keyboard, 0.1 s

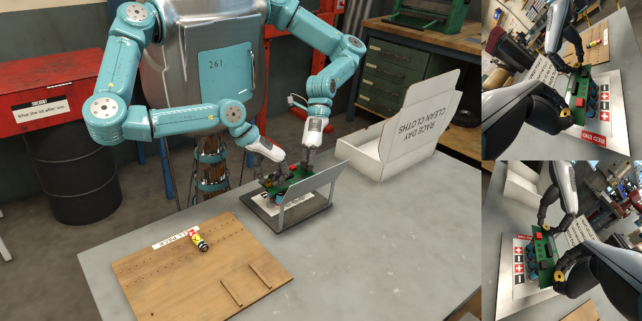R 79 581 780, -1 100 0, 98 1 -20, 16, tips 9 31 123, 25 59 125, 7 64 126. L 193 582 856, 0 100 0, 20 0 98, 15, tips 22 -33 124, 23 -65 125, 5 -62 124. Base. Camera 1557, 0 55 83, 100 0 0

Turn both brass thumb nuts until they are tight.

R> e3 x15 thumb 1 1 0 L> e3 x15
